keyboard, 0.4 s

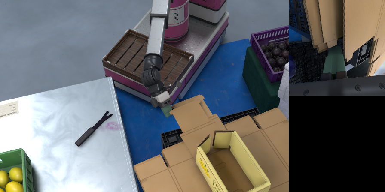R -16 1576 1051, 39 72 -57, 40 -69 -60, 0. Camera 1594, -6 81 59, 100 8 0

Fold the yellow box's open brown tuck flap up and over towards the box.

> d7 r45 s6 e3
